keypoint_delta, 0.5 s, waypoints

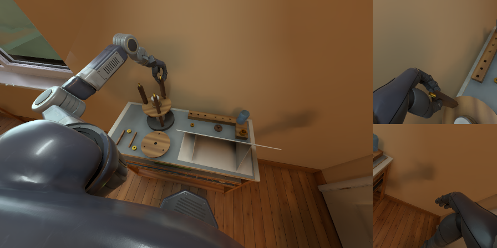R 666 423 34, 0 100 0, 39 0 92, 96, tips 15 -12 123, 21 106 124, 4 106 125, -13 107 122, -28 104 102. L -139 415 584, 0 100 -1, -64 0 -77, 15, tips 15 -32 124, 23 -62 125, 6 -63 125, -10 -43 56, -22 -42 51. Base. Head 23 55. Camera 724, 0 82 57, 100 0 0

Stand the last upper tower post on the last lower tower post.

R500500500 L505502499510500509490500488t501485495i499509497m500507497r500500500l500500500 B500500500
